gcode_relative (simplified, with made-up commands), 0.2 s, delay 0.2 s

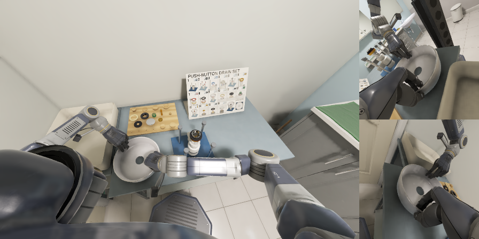R 250 181 46, 2 5 -100, 27 96 6, 2, tips 14 37 124, 19 54 125, 5 54 125, -10 40 63, -21 39 57. L 310 391 46, -2 -5 -100, 28 96 -5, 2, tips 14 -39 124, 24 -55 126, 3 -56 124, -10 -40 63, -21 -39 57. Base. Head 13 52. Camera 106 19 665, 60 14 -79, 23 -97 0

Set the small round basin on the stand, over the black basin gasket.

T1 G91 G1 X0.0 Y0.0 Z0.0 A0.0 B0.0 C0.0 S0.0
T1 M100 (ring) 0.1 0.0 -2.6
T1 M100 (little) -0.6 -0.2 -1.5
T2 G91 G1 X0.0 Y0.0 Z0.0 A0.0 B0.0 C0.0 S0.0
T2 M100 (ring) 0.0 -0.1 -1.2
T2 M100 (little) -0.4 0.2 -1.5
